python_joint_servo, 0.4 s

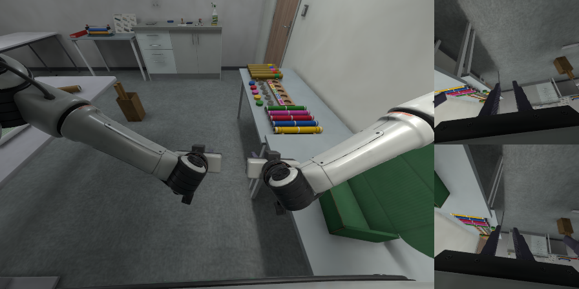R joints 104 32 -131 136 -155 86 -54, 469 -167 156, 78 -9 -62, 10 99 -2, 34. L joints 101 15 -123 122 -147 77 -61, 497 31 152, 76 -8 -64, 12 99 1, 34. Torso joints 382. Base. Camera 149 -3 570, 68 -2 -74, -3 -100 0
right.servo_j([1.810, 0.554, -2.292, 2.382, -2.698, 1.501, -0.941])
right.gripper.move(0.034)
left.servo_j([1.767, 0.259, -2.143, 2.124, -2.571, 1.343, -1.068])
left.gripper.move(0.034)
torso.move(0.382)
base.move(0.000, 0.000, 0.000)

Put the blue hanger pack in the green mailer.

right.servo_j([1.810, 0.555, -2.292, 2.378, -2.696, 1.497, -0.943])
left.servo_j([1.766, 0.260, -2.143, 2.121, -2.570, 1.339, -1.071])
base.move(-0.062, 0.000, 0.004)
